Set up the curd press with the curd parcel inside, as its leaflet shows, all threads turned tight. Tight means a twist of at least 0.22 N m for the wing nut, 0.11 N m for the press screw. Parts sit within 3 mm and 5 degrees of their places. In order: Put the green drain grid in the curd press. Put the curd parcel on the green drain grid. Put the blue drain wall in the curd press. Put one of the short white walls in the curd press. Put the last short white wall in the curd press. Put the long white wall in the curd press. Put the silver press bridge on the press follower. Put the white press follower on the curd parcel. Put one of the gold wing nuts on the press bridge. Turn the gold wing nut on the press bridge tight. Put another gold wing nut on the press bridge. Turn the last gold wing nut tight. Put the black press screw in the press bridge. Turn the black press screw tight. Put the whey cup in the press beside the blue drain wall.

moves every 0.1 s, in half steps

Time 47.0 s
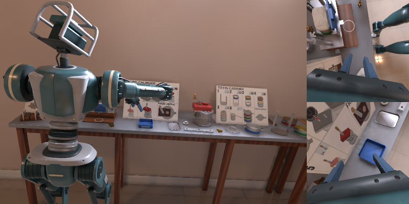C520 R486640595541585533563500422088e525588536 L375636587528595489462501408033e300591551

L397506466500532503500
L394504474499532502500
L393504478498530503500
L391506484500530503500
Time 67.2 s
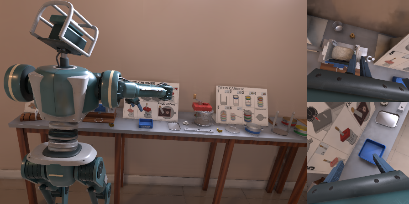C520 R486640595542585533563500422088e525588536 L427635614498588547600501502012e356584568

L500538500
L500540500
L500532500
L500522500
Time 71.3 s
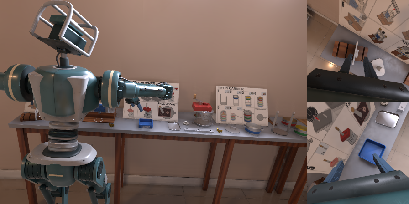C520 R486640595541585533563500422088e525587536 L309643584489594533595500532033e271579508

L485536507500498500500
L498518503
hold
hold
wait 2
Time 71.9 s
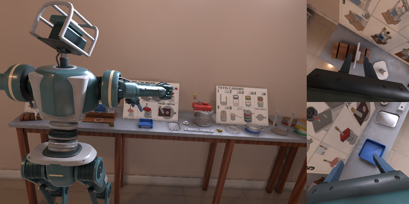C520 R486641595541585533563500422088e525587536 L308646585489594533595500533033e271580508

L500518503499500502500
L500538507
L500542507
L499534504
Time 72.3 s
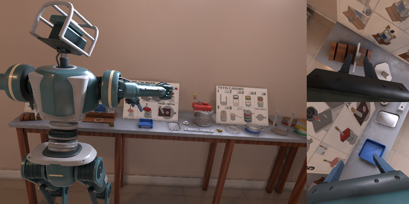C520 R486641595541585533563500422088e525587536 L308653586488594532594501533033e272581511

L499520502
hold
L500500500498498499500
L500500500498498499474
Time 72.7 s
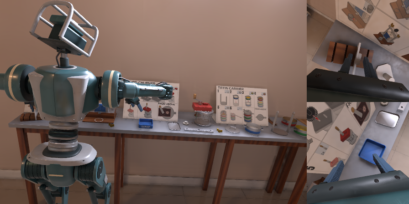C520 R486640595541585533563500422088e525587536 L308655586489594532594500533033e272582512

L500500500500500500500
hold
hold
hold
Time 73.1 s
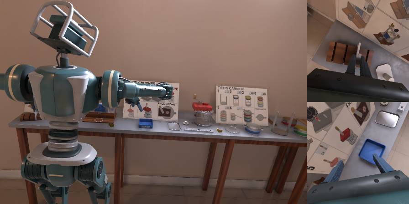C520 R486640595541585533563500422088e525587536 L308655587489594532594500533013e272582512

hold
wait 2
L500478500
L499456502
L499442504500496500500
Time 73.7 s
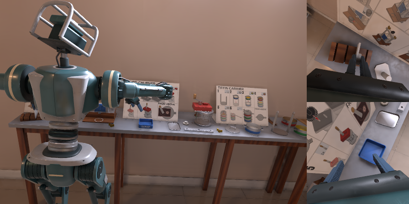C520 R486641595541585533563500422088e525587536 L308651587489594532594500533012e272581511

L498438506500490500500
L495446511500480500500
L494460515500470500500e505488523
L493466520500464500500
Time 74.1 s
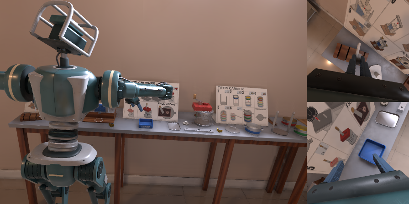C520 R486640595542585533563500422088e525587536 L307639589484594530588500547012e272579513

L493468520502464501500
L496474517502470501500
L496480512500478500500
L497490508500488500500
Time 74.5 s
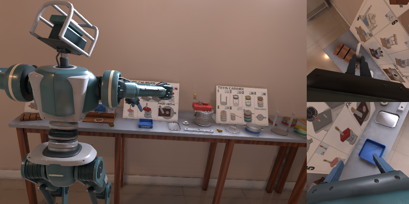C520 R486641595542585533563500422088e525587536 L306633592477594526575500566012e274578518

hold
L500500500
hold
hold
B500498500
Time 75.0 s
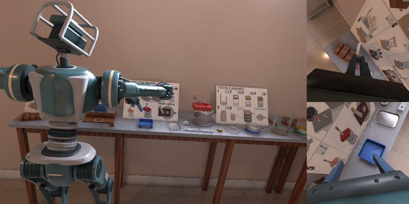C520 R486640595541585533563500422088e525587536 L306633593477594526574500567012e274578519

B501493500
B502488500
B503484500
B503481500
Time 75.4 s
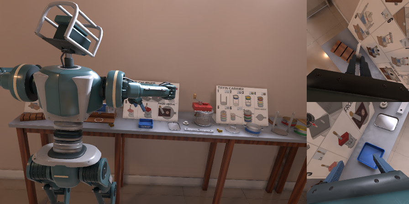C520 R491640596542585533563500422088e529587537 L312633594477594526574500567012e279578520

B503477501
B504473501
B504470501
B505468500
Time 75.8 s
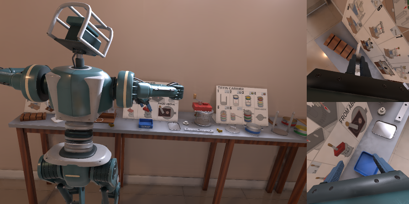C520 R504641599541585533563500422088e541587539 L324633595477594525574500567012e290578521

B505467500
B505465501
B505464501
B506464500
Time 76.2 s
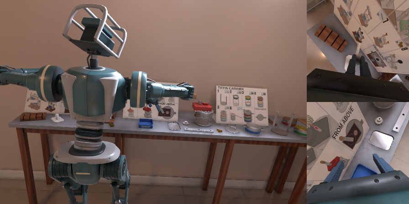C520 R519640601541585533563500422088e556587541 L339633598477594525574500567012e306578523

B506464500
B505465501
B505466501
B505469501
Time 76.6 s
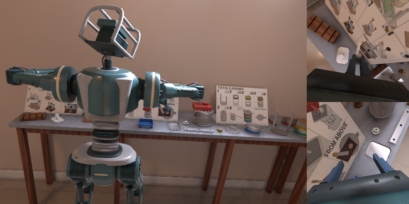C520 R535641604541585533563500422088e572587544 L355633600477594525574500567012e321578526

B504471500
B504473500
B503477500
B503481501
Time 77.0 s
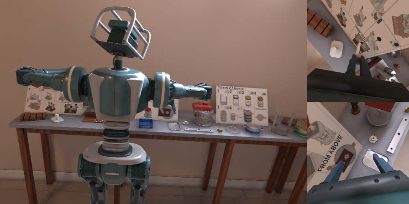C520 R546641606541585533563500423088e584587546 L366633602477594525574500568012e333578528

B502486501
B501490500
B501494500
hold
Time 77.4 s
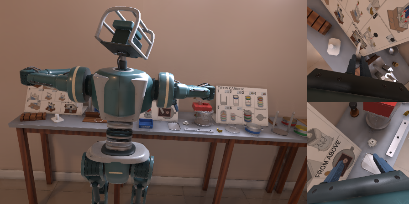C520 R550641607541585534563500423088e589587547 L370633602477594525574500568012e338578528

hold
hold
hold
hold
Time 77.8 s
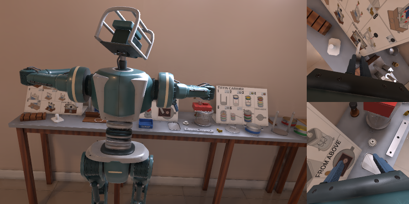C520 R549641607541585534563500423088e589587547 L369633603477594525574500568012e338578528

hold
R514504490500506500468 L500480500500494500500
R531508480500514500500 L500456500500488500500
R548512470500522500500 L506432502500482500500
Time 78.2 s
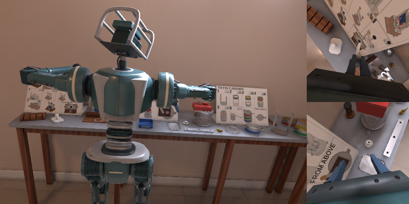C520 R554642604543585531558500418069e590587545 L369626603475594524569500572012e338577529

R559514461500528500500 L511416505500474500500
R568518452500534500500 L524410512500468500500
R571518452500534500500 L541420519500466500500
R571518452500534500500 L562446529500466500500e548474578
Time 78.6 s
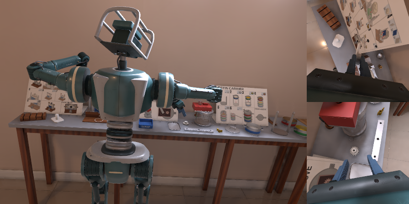C520 R569645594550585519535500406056e596586535 L377608606471594518550499587012e343572539

R571518452500534500500 L581474538500470500500e560458582
R571520452498534499500 L588490542499472502500e571450580
R571520452498534499500 L589494543500472500500e577448571
R567526457500532500500 L589498543501474498500e583450563
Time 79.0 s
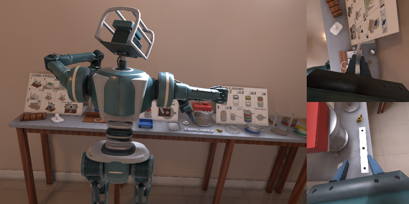C520 R585650583553585505510500400056e600583525 L396606616467594510529501596012e358562557

R561532462500528500500 L588504542503472500500e588466560
R542540476500518500500 L580526539503470500500
R522540489 L566550532501468498500
R510526497 L539574518500470500500
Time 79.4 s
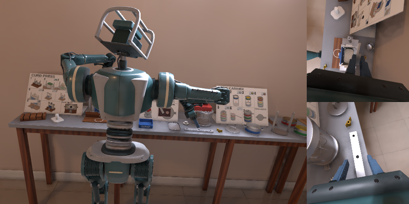C520 R593658579553585500499500400056e601583521 L412613624466594502506500600012e376560569

L515586506500478500500
L503576500501488498500
L500556500
L498530499
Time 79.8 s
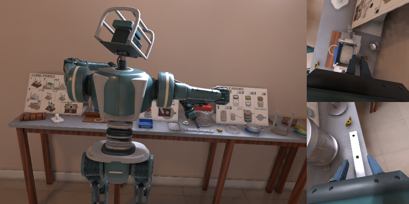C520 R594658579553585500499500400056e601583521 L413628624466594499498500600012e379568572

L498510499500500500500
L500500500
hold
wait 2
L504506498498500499500
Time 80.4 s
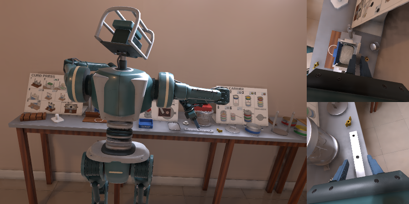C520 R593658579553585500499500400056e601583521 L413629624466594499497500600012e379569572

L510514497
L507516497497500500500
L503512500
L500512500
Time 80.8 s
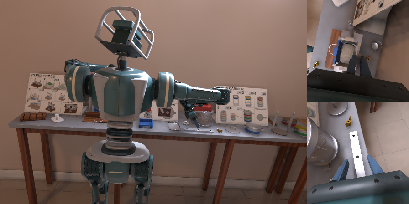C520 R594658579553585500499500400056e601583521 L414632624466594498497502600012e380570573

L499512502
hold
L500502500
hold
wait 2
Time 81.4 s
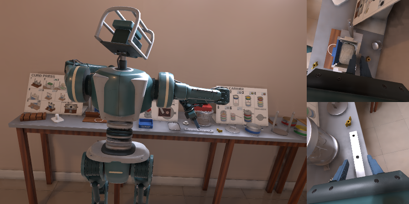C520 R593658579553585500499500400056e601583521 L414633624466594498497501600012e380571573

L500514500
R500502500 L501528498
R506510502 L501536498
R515520503500502500500 L500538500
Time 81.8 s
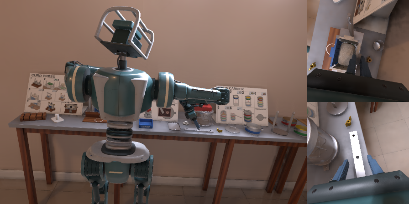C520 R594659579553585500499500400056e601583521 L414638624466594498497501600012e381574573

R518530503 L500532500
R516534502 L501522498
R512530501
R507522500 L500502500
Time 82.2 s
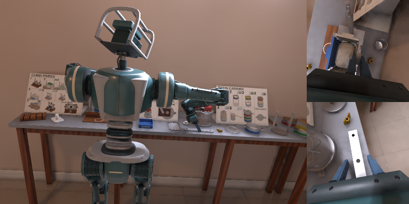C520 R598666579553585499498500400056e600585522 L414643624466594498497501600012e381576573

R503512500 L500500500500500500500
hold
hold
R500500500502500501465
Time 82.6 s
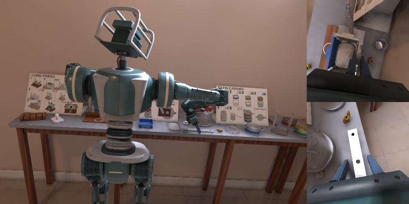C520 R598668579553584499499500400056e600586522 L414643624466594498497501600012e381576573

hold
hold
hold
hold
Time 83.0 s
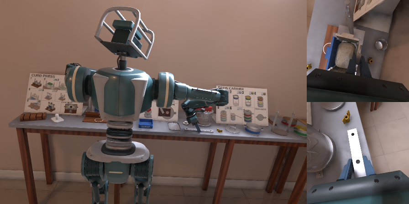C520 R598668579553585500499501400030e600585522 L414643624466594498497501600012e381576573

hold
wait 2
L500500500500500500510
L500500500500500500506
hold
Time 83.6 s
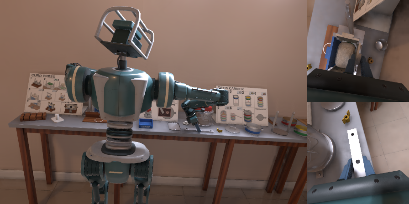C520 R598668579553585500499501400030e600585522 L414643624466594498497501600018e381576573

hold
L500488500
L500468500
L500444500500506500536
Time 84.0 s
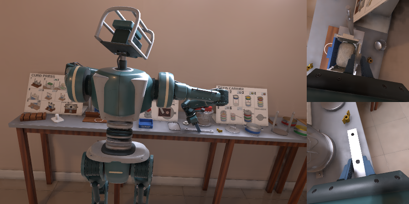C520 R598668579553585500498501400030e600585522 L414640624466594498497501600018e381575573

L502428501500516500500
L499422502500524500500
L496428502500532500500
L493438500500536500500e479460485
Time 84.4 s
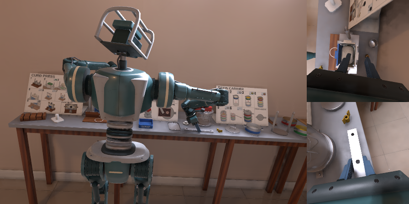C520 R598668579553585500498501400030e600585522 L414624624466594505515501599047e377567571

L488448496499536502500
L483458493499536502500
L475464490500536500500
L470474486500536500500
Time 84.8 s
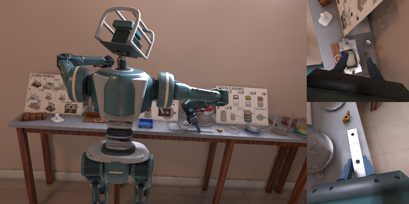C520 R598668579553585500498501400030e600585522 L410614622469594514542501591054e370561566

L465482483500536500500
L458492480500536500500
L453500477500536500500
L446508472499536502500
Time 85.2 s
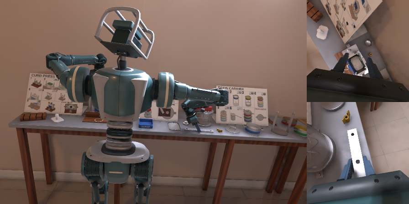C520 R598668579553585500498501400030e600585522 L401612618474594522566500575054e358561557

L443512470499538502500
L441516468498538499500
L441518468498536499500
L443516470500536500500
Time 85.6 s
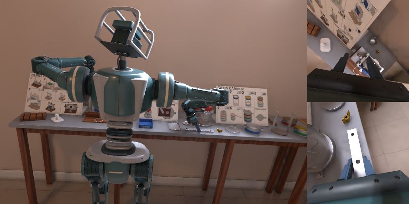C520 R598668579553585500498501400030e600585522 L388615610482594529585500553054e345565542

L441516468500536500500
L441516468499536502500
L441516468499536502500
L444516468500536500500
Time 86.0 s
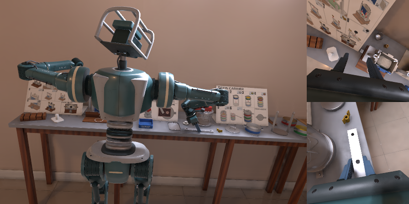C520 R598668579553585500498501400030e600585522 L375618603490594533596501527054e337570525

L443518467500536500500
L441516468499536502500
L441516468499536502500
L441518466500536500500
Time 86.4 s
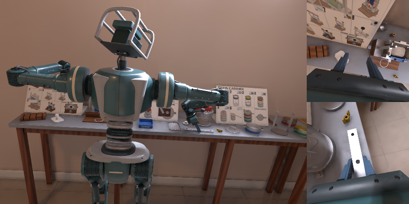C520 R598668579553585500499501400030e600585522 L363622596499594534600501500054e334574508

L441518466500538500500
L444520468500538500500
L452522471500536500500
L455528473499536502500e505512469
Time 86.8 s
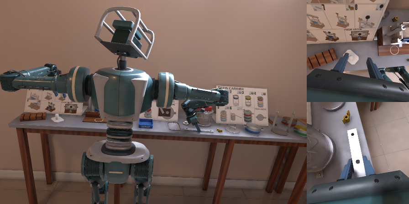C520 R598668579553585500499501400030e600585522 L351627588510594533596500471054e334576496

L458534476499538502500
L466540479499538502500
L474546482499536502500
L484554488500536500500
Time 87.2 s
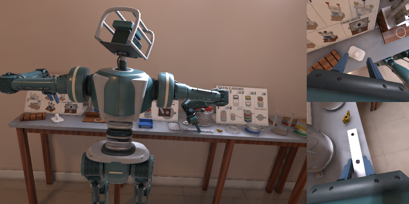C520 R598668579553585500499501400030e600586522 L343635583518594529584500445054e334578493

L495566494500534500500
L501568498500524500500
L503560502500512500500
L503542502
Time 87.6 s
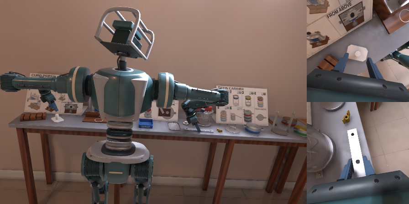C520 R598668579553585500499501400030e600586522 L343650583524594525572500431054e333577497

L503520502
hold
hold
hold
hold
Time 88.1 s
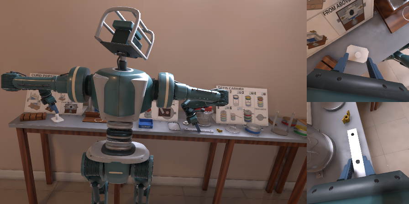C520 R598668579553585500499501400030e600586522 L343652583524594525572500431054e333577498

L503512502499500502500
L505528506497500500500
L507540507
L507546505
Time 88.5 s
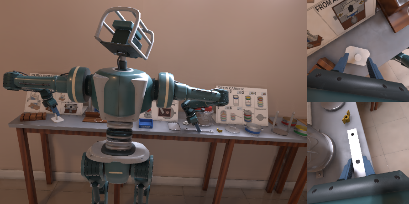C520 R598668579553585500499501400030e600586522 L344659584524594524572499431054e333577502

L505538503
L503526502
L503514502
hold
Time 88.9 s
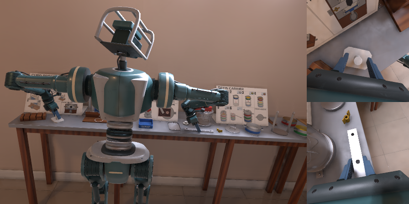C520 R598668579553585500499501400030e600586522 L345664585524594524572500431054e333578505

hold
L498500499500500500460
L498500499500500500460
L500500500500500500460
L500500500500500500465
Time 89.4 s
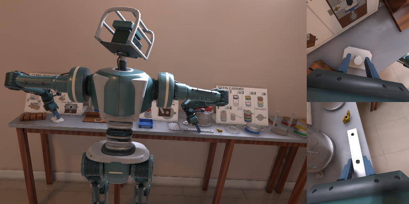C520 R598668579553585500499501400030e600586522 L345664585523594524572500431037e333578505

hold
hold
hold
hold
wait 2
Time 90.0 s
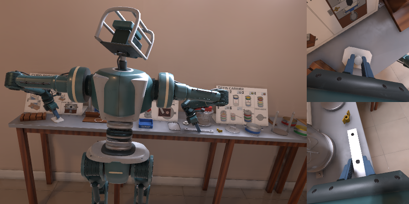C520 R598668579553585500499501400030e600586522 L345664585523594524572500431021e333578505

L500478500
L500454500500498500500
L500426503500492500500
L500408503500488500500
